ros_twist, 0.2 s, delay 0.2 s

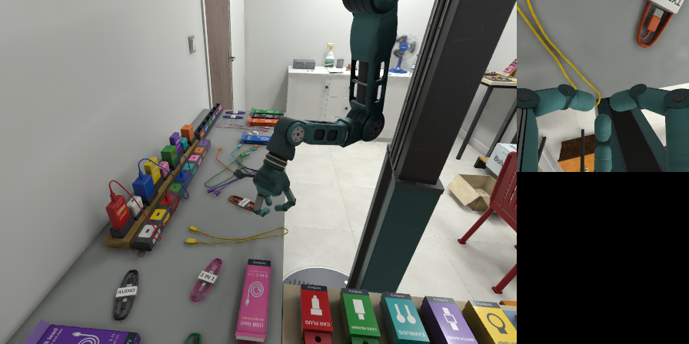R 246 164 71, 0 -13 -99, -43 -89 12, 20, tips 0 -18 136, 15 9 137, -16 9 136. Base. Camera 107 762 580, 24 -81 -53, -96 -30 1

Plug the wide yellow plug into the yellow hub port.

twist: {linear: {x: 0.157, y: 0.116, z: 0.101}, angular: {x: 0.09, y: -0.57, z: 0.87}}
gripper: {position: 0.020}
thumb: {thumb_x: 0.000, thumb_y: 0.000, thumb_z: 0.000}
index: {index_x: 0.000, index_y: 0.000, index_z: 0.000}
middle: {middle_x: 0.000, middle_y: 0.000, middle_z: 0.000}
cmd_vel: {linear: {x: 0.000, y: 0.000}, angular: {z: 0.00}}
